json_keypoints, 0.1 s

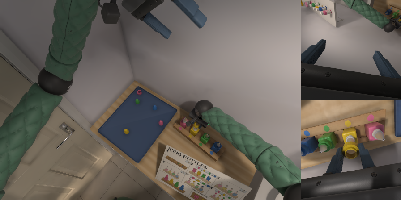R 764 -426 169, 0 0 -100, 47 88 0, 35. L 659 -282 912, 0 -75 -67, 42 61 -68, 110. Base. Camera 335 -315 1169, 46 17 -87, 25 -97 -6
{"right": {"points": [763.3, -425.7, 289.1, 750.5, -450.0, 169.1, 776.5, -401.7, 169.1]}, "left": {"points": [658.1, -192.4, 992.0, 685.7, -242.6, 868.1, 631.4, -321.3, 956.0]}, "base": [0.0, 0.0, 0.000]}

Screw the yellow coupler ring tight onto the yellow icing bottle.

{"right": {"points": [763.5, -427.9, 286.5, 753.3, -447.5, 166.5, 774.1, -409.0, 166.4]}, "left": {"points": [658.7, -191.9, 992.1, 686.3, -242.0, 868.1, 631.9, -320.8, 956.1]}}
